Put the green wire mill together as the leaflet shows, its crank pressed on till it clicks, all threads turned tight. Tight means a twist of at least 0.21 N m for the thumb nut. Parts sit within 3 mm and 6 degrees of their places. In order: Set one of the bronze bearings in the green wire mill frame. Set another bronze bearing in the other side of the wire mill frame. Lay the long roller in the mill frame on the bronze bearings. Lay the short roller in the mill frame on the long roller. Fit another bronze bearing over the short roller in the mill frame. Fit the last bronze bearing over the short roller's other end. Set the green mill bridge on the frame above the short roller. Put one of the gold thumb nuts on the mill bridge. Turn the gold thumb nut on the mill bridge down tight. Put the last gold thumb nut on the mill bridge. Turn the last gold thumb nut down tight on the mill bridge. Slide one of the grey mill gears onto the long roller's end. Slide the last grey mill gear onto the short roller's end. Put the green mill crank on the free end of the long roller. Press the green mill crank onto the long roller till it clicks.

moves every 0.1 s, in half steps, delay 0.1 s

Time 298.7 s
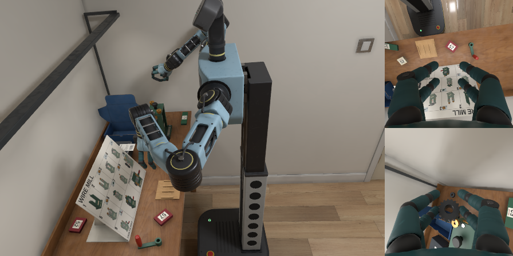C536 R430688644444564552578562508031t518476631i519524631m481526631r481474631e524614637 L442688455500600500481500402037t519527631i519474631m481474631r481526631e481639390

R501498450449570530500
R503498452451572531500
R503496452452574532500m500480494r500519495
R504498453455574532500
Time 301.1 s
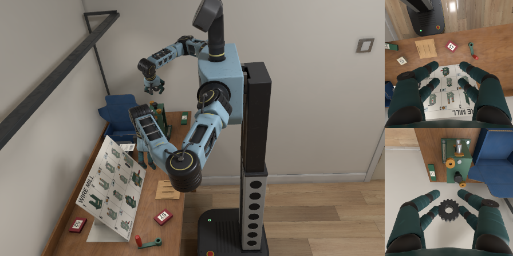C536 R431688601502586550400500503031t518476631i519524631m481526631r481474631e480640632 L442688455500600500481500402037t519527631i519474631m481474631r481526631e481639390

hold
hold
Rm500472490r500526490 B501501500
B504509499
B511522498
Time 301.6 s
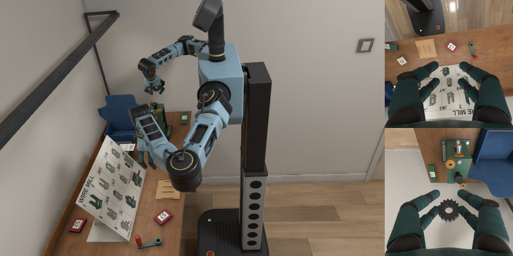C536 R432688601502587550400500503031t518476631i519524631m481526631r481474631e480639631 L442688455500600500481500402037t519527631i519474631m481474631r481526631e480640389

Rm500471489r500527490 B517535497
B520542497
Rr500527489 B519540497
Rr500528489 B514529498
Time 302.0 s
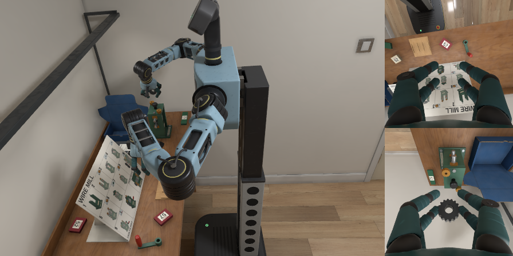C536 R426688590502587550400500504031t518476631i519524631m481526631r481474631e474640620 L435688444500600499480499402037t519527631i519474631m481474631r481526631e474639378

B507513499
Rm500470488
hold
Rr500529488
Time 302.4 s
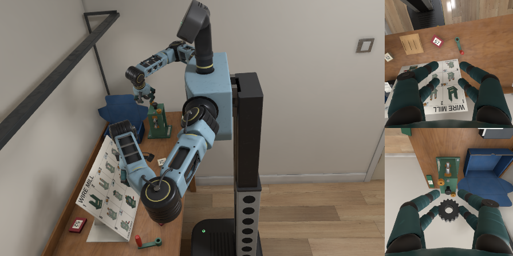C536 R421688581502586550400500504031t518476631i519524631m481526631r481474631e472639613 L430689435501600500480500402037t519527631i519474631m481474631r481526631e469640371

hold
Rm500469488
hold
Rm500469487r500530487
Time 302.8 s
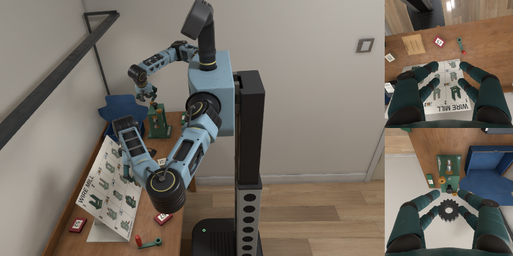C536 R422688582502587550400500504031t518476631i519524631m481526631r481474631e471640613 L430689436501600500480500402037t519527631i519474631m481474631r481526631e469640371

hold
Rm500468487
hold
Rr500531487
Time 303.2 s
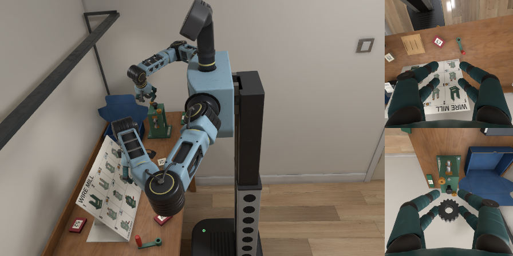C536 R422688583502587550400500504031t518476631i519524631m481526631r481474631e471639613 L431688437500600500480500402037t519527631i519474631m481474631r481526631e469639371

hold
Rr500531486
Rm500467486
Rr500532486
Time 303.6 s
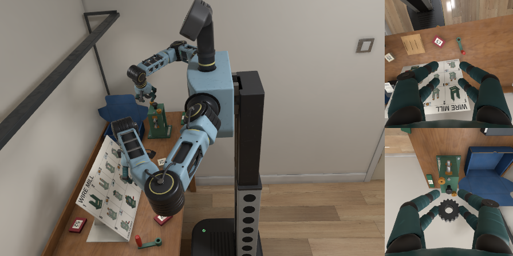C536 R422688582502587550400500504031t518476631i519524631m481526631r481474631e471639613 L431688436500600500480500402037t519527631i519474631m481474631r481526631e469639371

hold
hold
hold
R503518500m500466485r500533485
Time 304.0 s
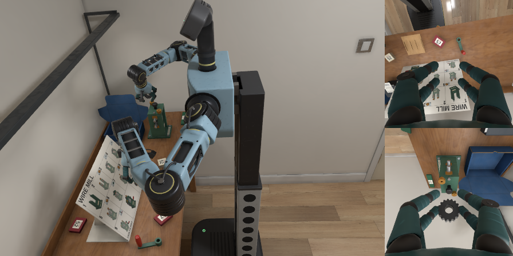C536 R422688583502587550400500504031t518476631i519524631m481526631r481474631e471639613 L431688436500600500480500402037t519527631i519474631m481474631r481526631e469639371

R503540500
R504572501
R503594500
R503612500m500465485r500534485
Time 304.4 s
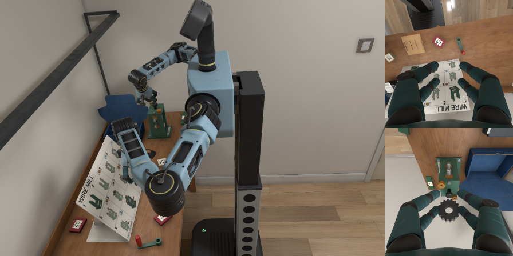C536 R422696583502587550400500505031t518476631i519524631m481526631r481474631e471641613 L431688436500600500480500402037t519527631i519474631m481474631r481526631e469639371

R503620500
R504622501m500465484r500534484
R504624501
R504624501e487540478
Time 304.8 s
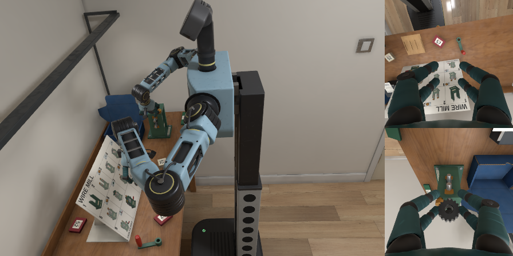C536 R422716583503586550400500505031t518476631i519524631m481525631r481474631e470648611 L431688436500600500480500402037t519527631i519474631m481474631r481526631e469639371

R504622501m500464484r500535484e484540475
R503606500
R501590501m500464483r500535483
R503570503
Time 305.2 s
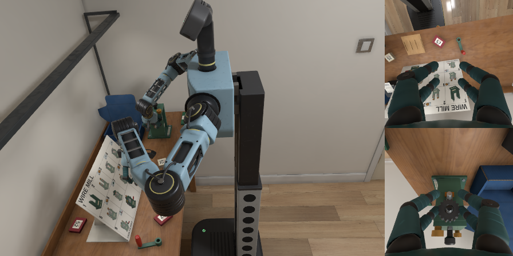C536 R422738583503586550400500505031t518476631i519524631m481525631r481474631e468656606 L431688436500600500480500402037t519527631i519474631m481474631r481526631e469639371

R503556505
R505544507m500463483r500536483
R502536507
R503522505
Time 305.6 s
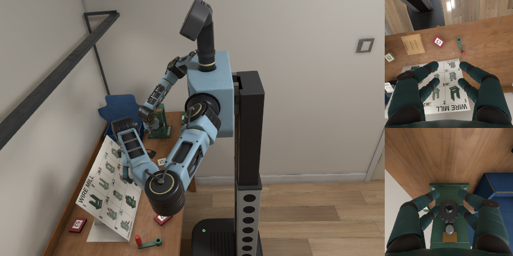C536 R423746584502586550400500505031t518476631i519524631m481525631r481474631e467659604 L431688436500600500480500402037t519527631i519474631m481474631r481526631e469639371

R501510501m500463482
hold
Rm500462482
Rr500537483
hold
Rr500537482
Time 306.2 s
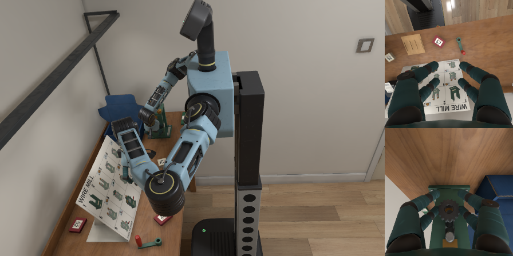C536 R422748585502587550400500504031t518476631i519524631m481525631r481475631e467660603 L431688436500600500480500402037t519527631i519474631m481474631r481526631e469640371

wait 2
R500496506m500461481
R499496510r500538482
R498496511
R499496510
hold
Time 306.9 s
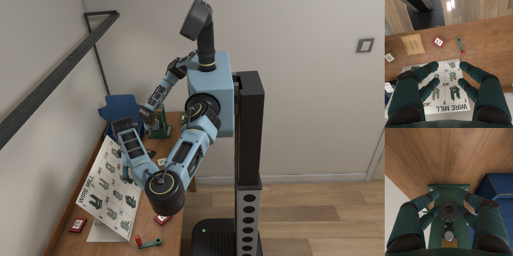C536 R422748586502587550400500504031t518476631i519524631m481525631r481475631e468660604 L431688436500600500480500402037t519527631i519474631m481474631r481526631e469640371

R502496504
R503498503
Rr500539481
R503500503
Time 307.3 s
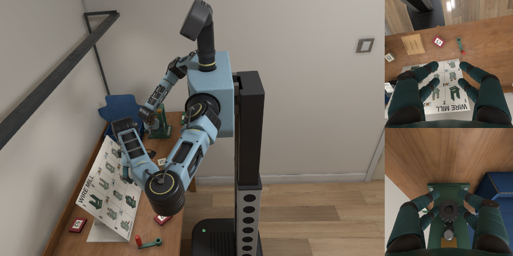C536 R422748587502587550400500504031t518476631i519524631m481525631r481474631e468660604 L431688436500600500480500402037t519527631i519474631m481474631r481526631e469640371

R501502501
R500500503
hold
R502498504
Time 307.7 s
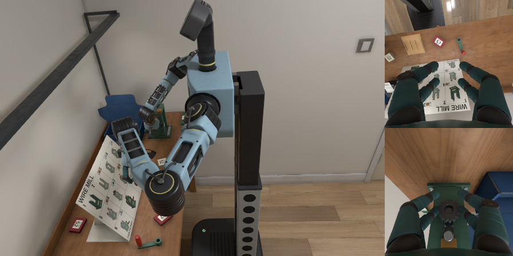C536 R422748587502587550400500504031t518476631i519524631m481525631r481474631e468660604 L431688436500600500480500402037t519527631i519474631m481474631r481526631e469640371

R502498507
hold
hold
R504498501
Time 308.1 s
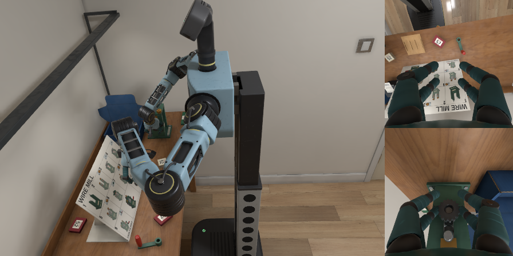C536 R422748588502587550400500504031t518476631i519524631m481525631r481474631e468659604 L431688436500600500480500402037t519527631i519474631m481474631r481526631e469640371

hold
hold
hold
R502498507
R502498515
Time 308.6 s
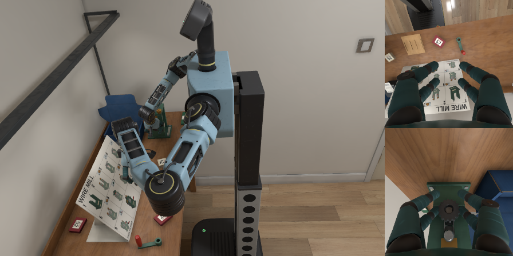C536 R422748588502587550400500504031t518476631i519524631m481525631r481475631e469659605 L431688436500600500480500402037t519527631i519474631m481474631r481526631e469640371

R503498521
R503498521t500494500i500507500m500467484r500534484
R504498514t500488500i500513500m500473488r500527488
Rm500475488r500525488
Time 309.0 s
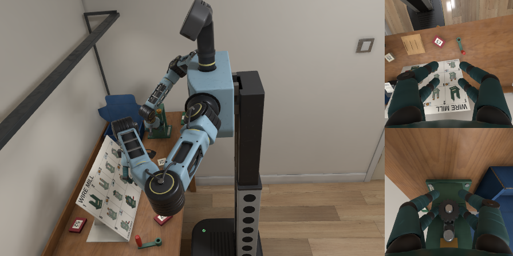C536 R422748592502587550400500504041t518471631i519528631m481526631r481474631e470658606 L431688436500600500480500402037t519527631i519474631m481474631r481526631e469640371

Ri500508500m500476489r500524489
Rm500478490r500522490
Rm500480492r500521492
Rm500482493r500519493
Rm500483494r500517494
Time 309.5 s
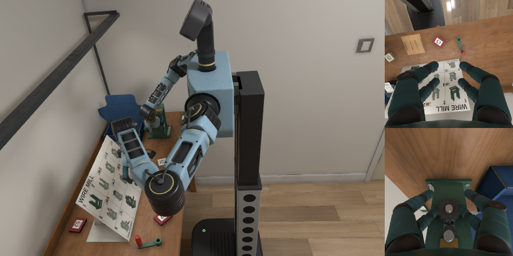C536 R423748592502587550400500504055t518465631i519536631m481526630r481474630e470658606 L431688436500600500480500402037t519527631i519474631m481474631r481526631e469639371

Rm500485495r500515495
Rm500486496r500514496
Rm500488496r500512496
Rm500490497r500510497
Rm500492498r500508498
Rm500493498r500507498
Rm500495499r500505499
Rm500497499r500503499
Rm500498500r500502500
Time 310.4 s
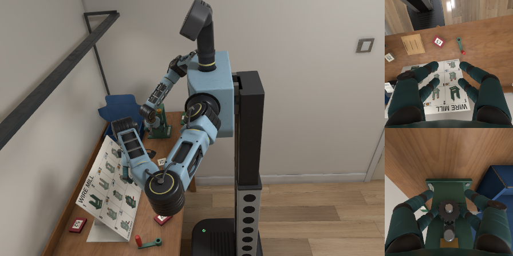C536 R423748592502587550400500504055t518465631i519536631m481527630r481473630e470658606 L431688436500600500480500402037t519527631i519474631m481474631r481526631e469639371

Rm500500501r500499500
Rm500501501r500498500
Rm500503501r500497500
Rm500504501r500495501
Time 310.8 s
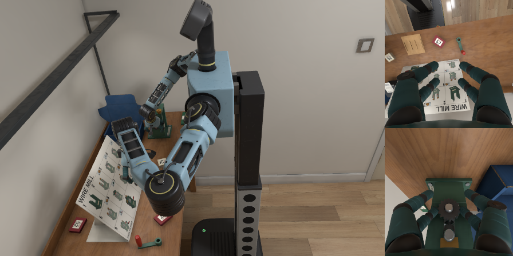C536 R423748592502587550400500504055t518465631i519536631m481528630r481472630e470658606 L431688436500600500480500402037t519527631i519474631m481474631r481526631e469639371

Rm500506500r500494501
Rm500506500r500494501
hold
hold
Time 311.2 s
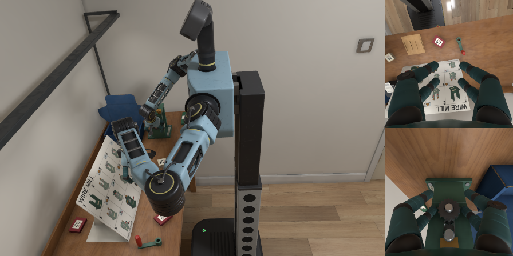C536 R423748592502587550400500504055t518465631i519536631m481534631r481466631e470658606 L431688436500600500480500402037t519527631i519474631m481474631r481526631e469640371

hold
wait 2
R501484487
R500466473
R499446462
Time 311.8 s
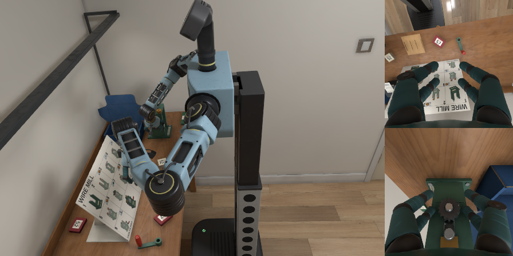C536 R422746590502587550400500504055t518465631i519536631m481535631r481464631e470658606 L431688436500600500480500402037t519527631i519474631m481474631r481526631e469640371

R499430462
R500406473e498466514
R502384483497500500500e506452524
R510372480492500500500
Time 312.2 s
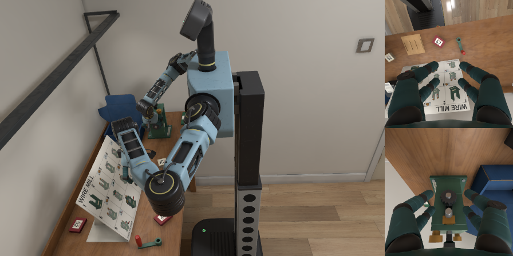C536 R422734585502587550400499504055t518465631i519536631m481535631r481464631e470655607 L431688436500600500480500402037t519527631i519474631m481474631r481526631e469640371

R519370466482500500500
R530378446472500499500
R537388429463502499500
R542396417457502500500
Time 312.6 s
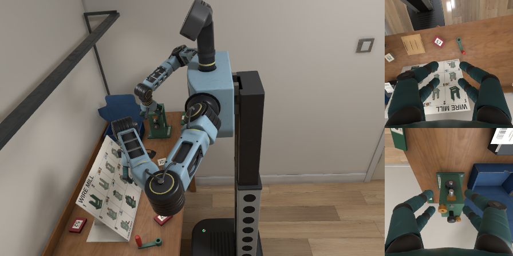C536 R425713579501592539400499504055t518465631i519536631m481535631r481464631e473647612 L431688436500600500480500402037t519527631i519474631m481474631r481526631e469640371

R543400413455502500500
R543404413455500500500
R542410417456500501500
R536426433465500501500
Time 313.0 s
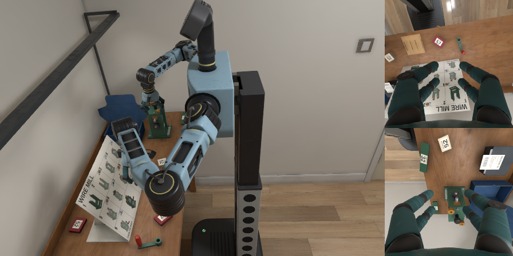C536 R432697564500599515400499504055t518465631i519536631m481535631r481464631e478641616 L431688436500600500480500402037t519527631i519474631m481474631r481526631e469640371

R528446450473500500500
R515468471483500498500
hold
hold
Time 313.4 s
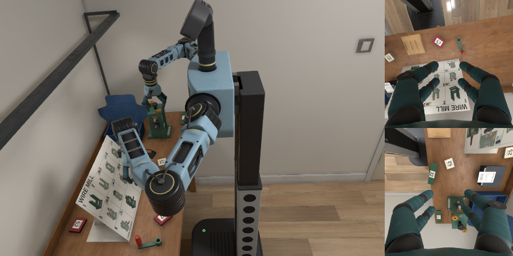C536 R436688555500600500400500504055t518465631i519536631m481535631r481464631e481637617 L431688436500600500480500402037t519527631i519474631m481474631r481526631e469640371

hold
hold
hold
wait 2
R503500500
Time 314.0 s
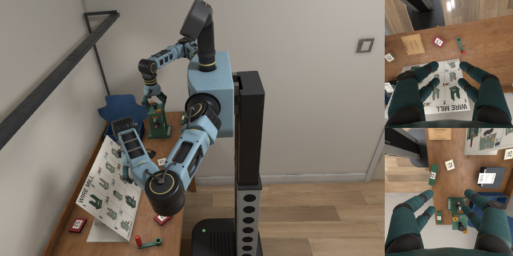C536 R436688555500600500400500504055t518465631i519536631m481535631r481464631e481637617 L431688436500600500480500402037t519527631i519474631m481474631r481526631e469640371

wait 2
B500500498
B501499494
B503497487
B505494480
B507493472
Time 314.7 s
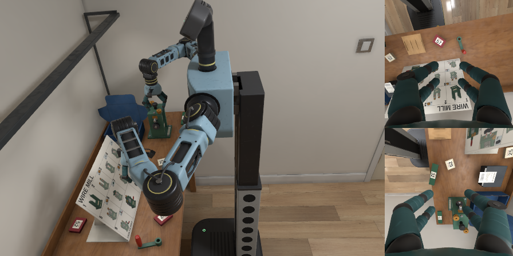C536 R437688557500600500400500506055t518465631i519536631m481535631r481464631e482637618 L430688438500600500478500402037t519527631i519474631m481474631r481526631e467640372

B509491465
B510490459
B511488453
B512487447
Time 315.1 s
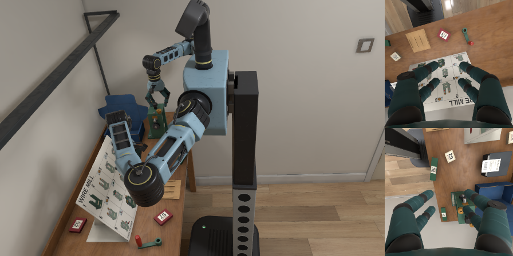C536 R440688568500600500401500516055t518465631i519536631m481535631r481464631e491637624 L421688450500600500469500405037t519527631i519474631m481474631r481526631e452640381

B513485441
R504500501 B514483436
B516482431
B517481426
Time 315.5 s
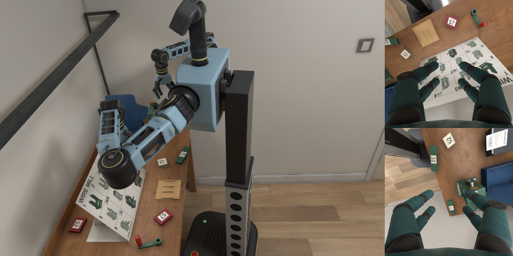C536 R449688586500600500405500532055t518465631i519536631m481535631r481464631e509637633 L411688473500600500453500412037t519527631i519474631m481474631r481526631e430640400

B518480423
B518479420
B518479417
B519478414
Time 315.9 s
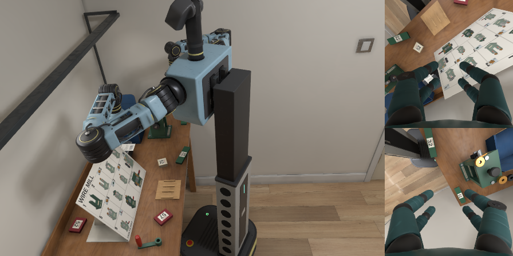C536 R464688607500600500415500552055t518465631i519536631m481535631r481464631e534637640 L403688506500600500435500424037t519527631i519474631m481474631r481526631e405640430

B519478413
B520477412
B519477412
B520477412
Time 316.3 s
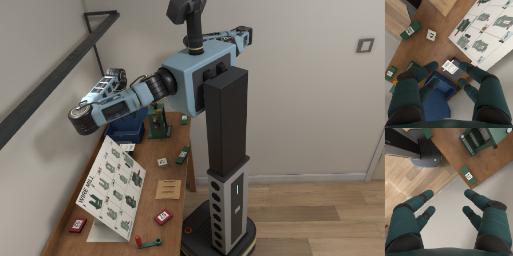C536 R488688626500600500430500572055t518465631i519536631m481535631r481464631e563637640 L403688543500600499418500443037t519527631i519474631m481474631r481526631e386640469

B519477413
B519478414
B519478416
B518479419
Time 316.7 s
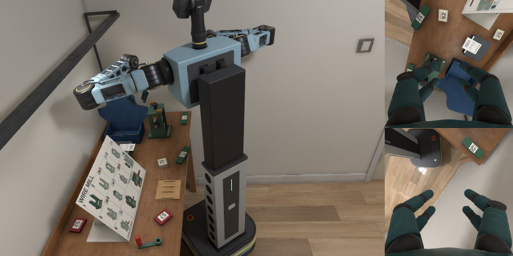C536 R515688639500600500451500587055t518465631i519536631m481535631r481464631e592637634 L412688580500600499406500465037t519527631i519474631m481474631r481526631e377640513

B518480422
B517481426
B516482430
B514483434
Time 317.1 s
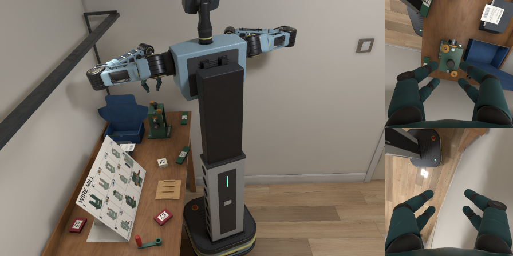C536 R542688644500600500472500596055t518465631i519536631m481535631r481464631e615637622 L428688611500600499401500488037t519527631i519474631m481474631r481526631e379640553

B514485439
B513486445
B511487451
B510489457
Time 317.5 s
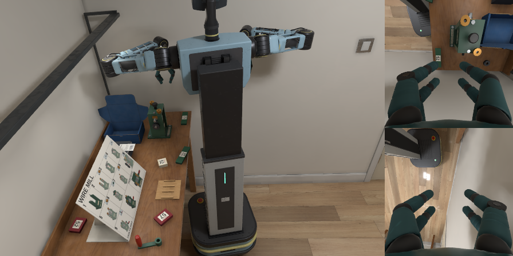C536 R566688644500600500491500600055t518465631i519536631m481535631r481464631e635637606 L448688633500600499400500507037t519527631i519474631m481474631r481526631e389640589

B509491463
B507493470
B505494477
B504496485
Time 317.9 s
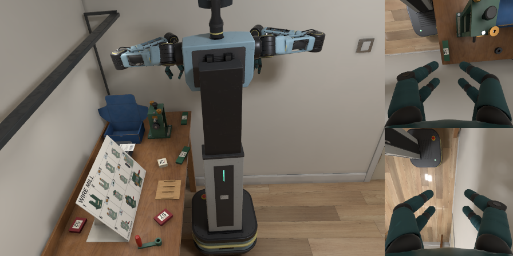C536 R577688642500600500500500600055t518465631i519536631m481535631r481464631e641637599 L458688642500600499401500517037t519527631i519474631m481474631r481526631e394640601

B502498492
hold
hold
hold
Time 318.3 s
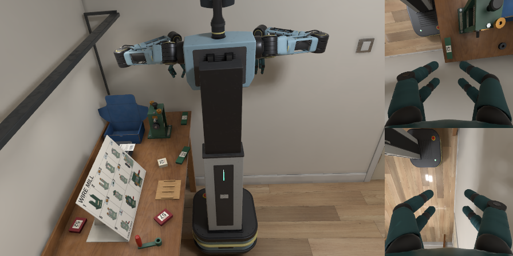C536 R581688641500600500503500600055t518465631i519536631m481535631r481464631e643637597 L462688645500600500402500519037t519527631i519474631m481474631r481526631e397640606

hold
hold
hold
hold
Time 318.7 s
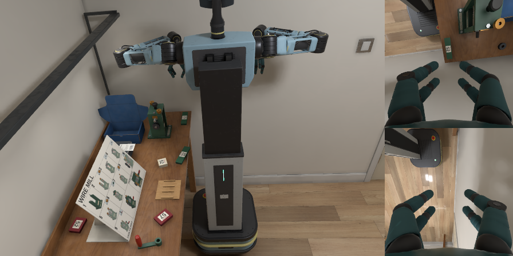C536 R580688641500600500503500600055t518465631i519536631m481535631r481464631e643637597 L462688645500600500402500519037t519527631i519474631m481474631r481526631e397640606

hold
hold
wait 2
L479500503497508506500t500510500i500490500m500489500r500511500
L454500507493518510500i500489500
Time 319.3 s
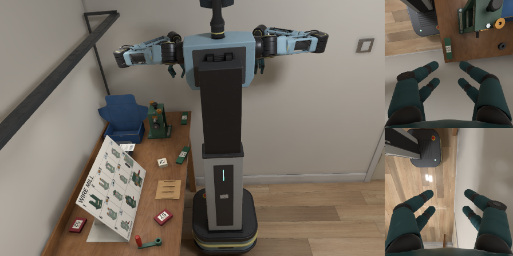C536 R580688641500600500503500600055t518465631i519536631m481535631r481464631e643637597 L462688645500600500402500519037t519527631i519474631m481474631r481526631e397640606

L416500513490534520500
L388500518486546528500
L367500523482554532500i500498500
L357500525481558534500
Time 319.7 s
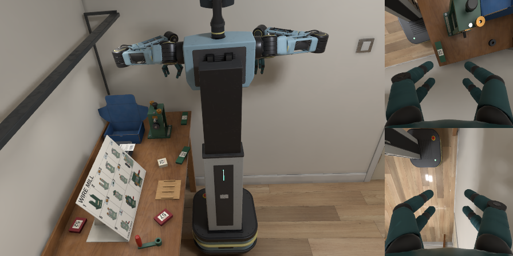C536 R581688641500600500503500600055t518465631i519536631m481535631r481464631e643637597 L447689648488599495408491539057t519536631i519463631m481463631r481537631e395637601

L353500524479558535500
L351500523476558535500
L351500523474556535500
L351500523469554534500
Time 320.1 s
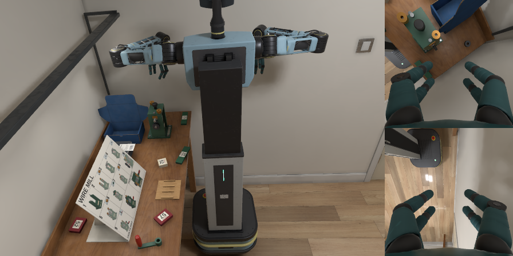C536 R580688641500600500503500600055t518465631i519536631m481535631r481464631e643637597 L422689652467594490429482568057t519537631i519463631m481463631r481537631e393635597

L351500523468552533500
L350502521465550533500
L354514520465548533500
L359532519466544532500
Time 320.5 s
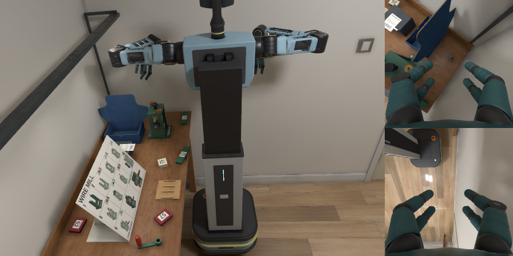C536 R580688641500600500503500600055t518465631i519536631m481535631r481464631e643637597 L400689656450585486452486587057t519537631i519463631m481463631r481537631e393634596

L379564515470538527500
L406598512479530521500
L441626506485520514500
L472642502493512507500
